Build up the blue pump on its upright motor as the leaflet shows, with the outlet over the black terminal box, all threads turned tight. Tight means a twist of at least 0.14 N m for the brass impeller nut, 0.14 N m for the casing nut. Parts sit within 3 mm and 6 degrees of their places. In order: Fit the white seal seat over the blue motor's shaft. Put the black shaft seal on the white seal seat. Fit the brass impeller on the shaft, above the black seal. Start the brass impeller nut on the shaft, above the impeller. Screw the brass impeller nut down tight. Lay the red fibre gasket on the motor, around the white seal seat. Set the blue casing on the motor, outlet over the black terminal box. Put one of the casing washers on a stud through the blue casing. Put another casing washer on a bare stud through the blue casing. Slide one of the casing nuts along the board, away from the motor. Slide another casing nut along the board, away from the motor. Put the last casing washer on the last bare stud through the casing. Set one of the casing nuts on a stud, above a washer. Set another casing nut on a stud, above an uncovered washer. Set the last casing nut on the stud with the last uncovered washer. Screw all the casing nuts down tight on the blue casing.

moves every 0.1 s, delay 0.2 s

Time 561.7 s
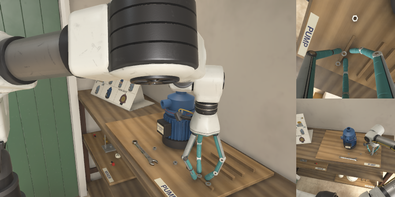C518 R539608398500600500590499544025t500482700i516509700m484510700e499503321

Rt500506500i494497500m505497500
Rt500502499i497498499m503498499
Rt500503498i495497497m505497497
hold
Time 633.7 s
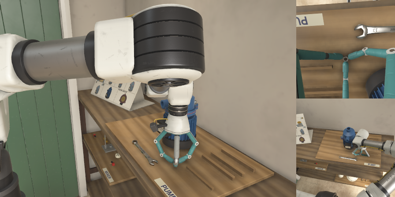C518 R523617416500600500511500599015t500486667i511507667m488507667e504507334

Rt500501499i498498498m503499498
Rt500503498i496497497m505497497
hold
hold
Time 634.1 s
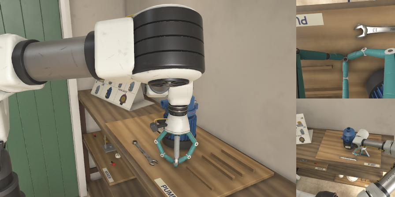C518 R523617416500600500511500599011t500488667i510506667m490506667e504507334

Ri496498498m504498498
hold
hold
R498493500
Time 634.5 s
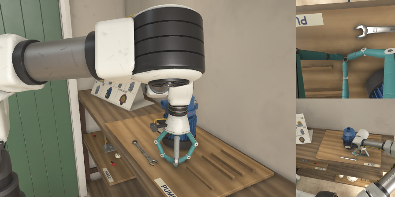C518 R523617416500600500511500599009t500488666i509505667m491505667e504507334

R498486500
R499474501501500500500
R499465502
R501455504502500501500e493479492
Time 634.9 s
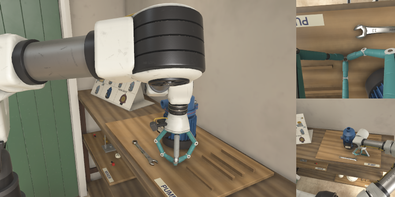C518 R523615416500600500511500599009t500488666i509506667m491505667e504507333

R502446508503499503500e493477494
R505440516504498504500e494476500
R507436523505497505500
R508439531505497505500
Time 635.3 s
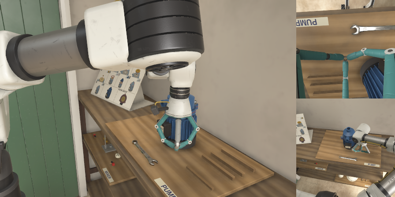C518 R523600417498600502511498599009t500488666i509505667m491505667e502500331

R510444535505498505500
R510453536505498504500e502487526
R508464533504498503500
R506483524
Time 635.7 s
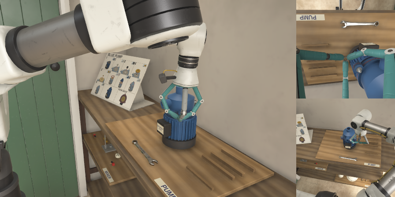C518 R526578428492599509508492599009t500488666i509505667m491505667e501493336

R503500515
R501507507
hold
hold
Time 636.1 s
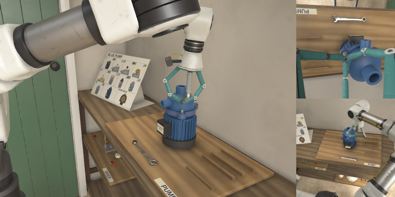C518 R529571437489599512506489599009t500488666i509506667m491505667e502490344

hold
R503499501501500500500
R508499503
R511499504
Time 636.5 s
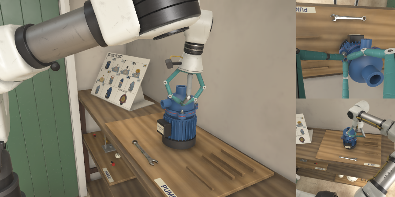C518 R529572438489599512506489599009t500488666i509505667m491505667e503491344

R512499504
R512499504
R512499504
R512499504
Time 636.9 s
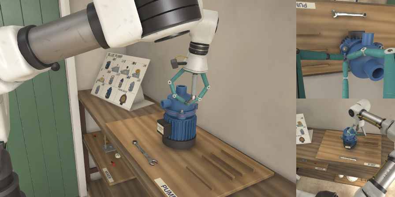C518 R534572439489599513506488599010t500488666i510504667m491505667e503492346

R512499505
R511499505e502500512
R511499504e502501511
R512499504
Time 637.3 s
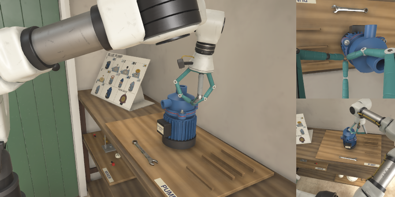C518 R539572440489599513506488599009t500488666i510504666m491505667e504493349

R512500503
R512499504
R512499504
R512499504
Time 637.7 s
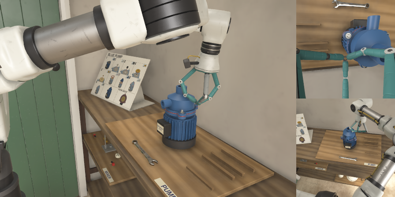C518 R543572441489598513506487599009t500488666i509505667m491505667e504494352

R511499504
R511499504
R511499504
R512499504
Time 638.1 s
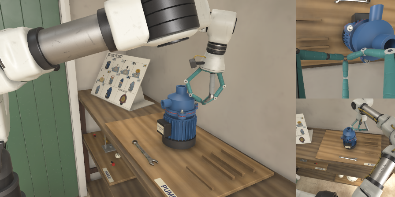C518 R548572443489599513506488599009t500488666i509505667m491505667e505495356

R512498504
R512498503
R511499503e501503514
R511499503e501502516
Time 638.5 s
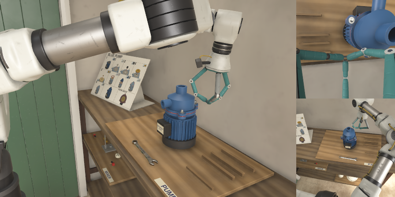C518 R553572444489599513507488599009t500488666i509505667m491505667e506497360

R511499504
R512498504
R512499504
R512499504
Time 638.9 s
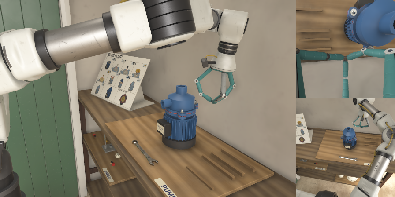C518 R558572445489599513506488599009t500488666i509505667m491505667e505497365

R512499504
R512498503
R513499503
R515499504
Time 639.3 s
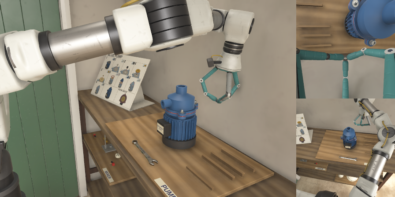C518 R562572446489599513506488599008t500489666i510505667m493504667e506499370

R518500505
R520501505t500506498i494495497m495502501
R521501505
R521503505t500506498i494493497m484506507
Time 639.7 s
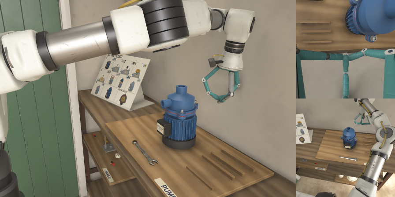C518 R565571447493599515506485599009t500488666i508507667m509496660e505500372

R514504509
R500508505500497502500t500506498m458514524 B500500500
hold
R473518526499489505500
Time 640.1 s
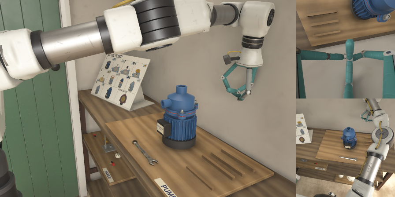C518 R580566439502598518521482596035t500489668i504508666m548480634e505501375

hold
Rt500505499i497497500m462521523
hold
R473517538t500505499m464519521
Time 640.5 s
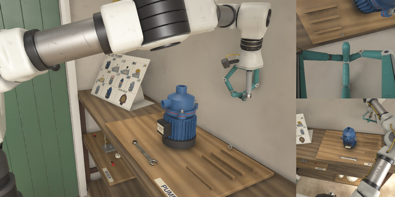C518 R581566436510597522524476594021t500493666i502503665m536481645e506499361

R472517539t500505498i496495498m465517520
R471517539
R471517538t500504498i497495498
R471517537i498496498
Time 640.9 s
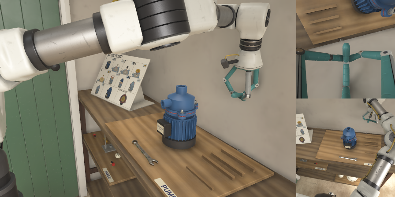C518 R581567436510597522525476594018t500495667i501504667m533482647e506499360

Rt500503498
R473516534i498496499m472518517
R473516533
R473516533t500503498i499497499
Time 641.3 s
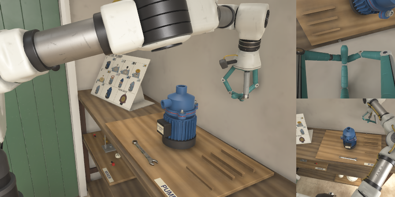C518 R580567437510597524525474594015t500495667i501504667m527481650e506499359

Rt500502498i500498499m475519515
Rt500503498
hold
Rt500504497i499498499m479519514
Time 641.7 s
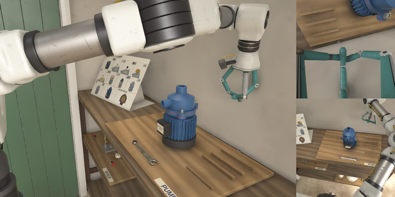C518 R578567438508596526524473593013t500493668i501503667m521481652e506498358

hold
hold
Rt500505497
hold
hold
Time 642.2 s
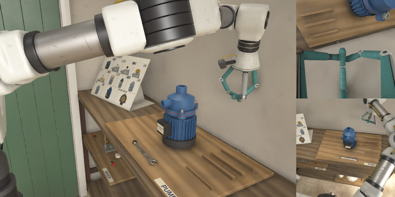C518 R578567438508596526525473593013t500493668i501503667m520481652e506499359

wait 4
Ri498498499
hold
hold
hold
Ri499498499
hold
hold
hold
Ri499497499
R476515528
R470514524
R464511517t500503497i500499499m479519514e499499519
R465504501t500494498i508503500m475518512e498494502
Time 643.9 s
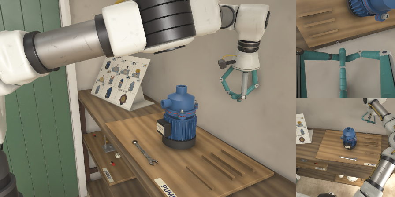C518 R577567438507596527525472593012t500493669i501502667m519481653e506499358

R474493479494496504500t500483499i517508500m470517510
R471490469496498501500t500482499i520507499m470517508
R475491468497499499500t500488500
R479494474t500496500m494504500
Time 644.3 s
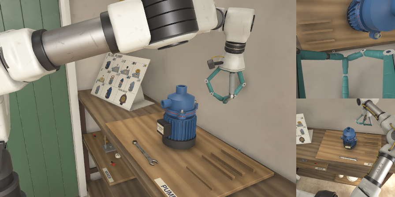C518 R565570442499598519514482597011t500485667i510507668m493503666e505496358

R484496482499500499500
R491497491
hold
hold
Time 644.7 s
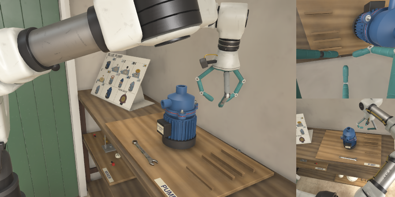C518 R558568430501599516513484598040t500473667i522513668m477513667e503494344

hold
Rt500504504i499500503m501500503
Rt500523517i496499517m502499518
Rt500547523i483495535m515491536
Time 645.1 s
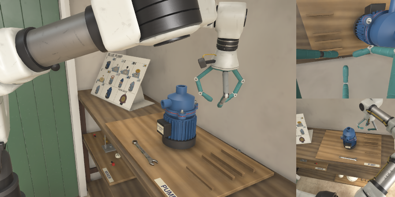C518 R557568430501599516513484598040t500473667i522513668m477513667e503493343

Rt500567513i476492536m521486536
Rt500573491i483495523m515490522
Rt500553482i487495506m513492506
Ri493497500
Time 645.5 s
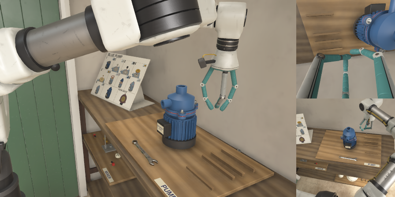C518 R557568430501599516513484598024t500524693i511511706m486507706e503493343

Rt500506496i493497498m503499499
Rt500485510i496496492m506498491
Rt500456522i503496471m503501470
Rt500437521i508497446m489510446
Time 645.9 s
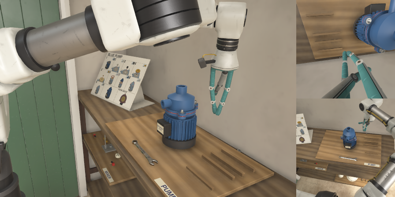C518 R557568430501599516513484598046t500576675i500509713m497499712e503493343

Rt500451511i512500446m482514449
Ri512503470m483514472
Rt500480506i502505487m497507487
Rt500491501i504502495m498502496
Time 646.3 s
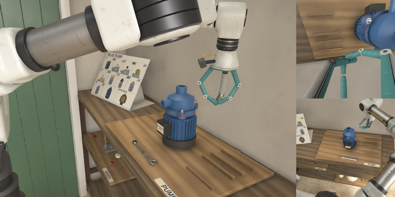C518 R557568430501599516513484598021t500529691i510502664m489499661e503493343

hold
R500503499501495495500
R504511495503486484500e496504474
R507519491504474477500e494511461
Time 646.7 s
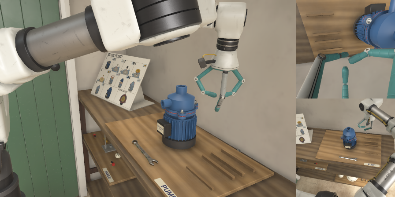C518 R557568430501599516513484598009t500502699i513507647m486507646e503493343

R509521491503465477500e496515466
R511522494499459479500e499519477
R513522498495457480500e500516486
R512521500493457480500
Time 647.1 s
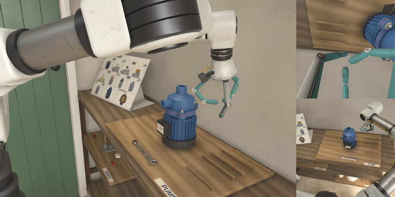C518 R561573427518596522482481597008t500500700i513508646m486508646e501496333

R510518502491458479500
R510517504490459479500
R510516507489459478500
R509516510489459478500e502508500
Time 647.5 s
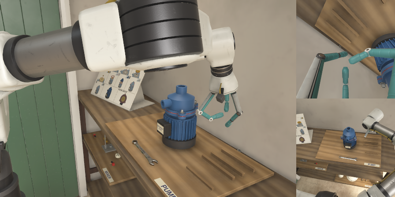C518 R567581427528592527432499573008t500500700i513508646m486508646e501502328

R509514513488460478500e503508504
R509514515486461477500e503507506
R509515517485462477500e505509510
R510518518484462476500e505508512
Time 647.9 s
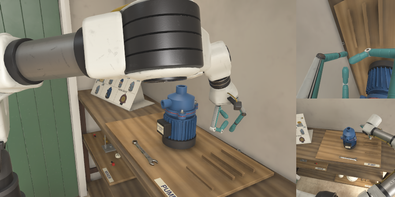C518 R572587431537587531409529528008t500500700i513508646m486508646e502505328

R512521519484463476500
R514525520486469479500
R515529520491481487500
R515528518
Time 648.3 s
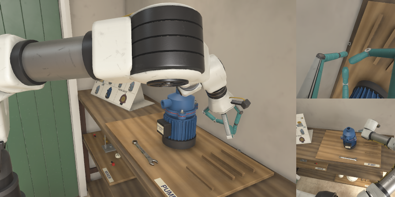C518 R577593437546582535420555477008t500500700i513508646m486508646e504507333

R512522514
R508515508
R503507504
hold
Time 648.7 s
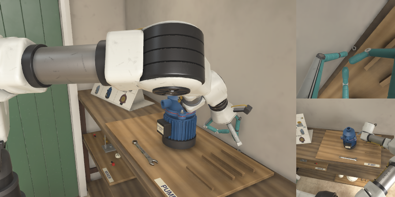C518 R582603444549579536432561459008t500500700i513508646m486508646e507513341

hold
R501502499t500499500
R503506498501499500500
R503510498
